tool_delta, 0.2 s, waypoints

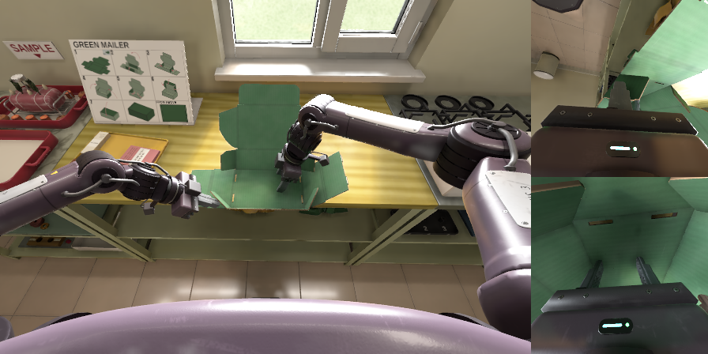R 51 592 409, -26 97 1, -3 0 -100, 61. L -149 552 300, 63 76 16, -24 0 97, 0. Base. Head 0 54. Camera 1469, 0 81 58, 100 0 0

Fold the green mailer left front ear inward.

R504502517500500499499 L478508506505504505501 B500500500
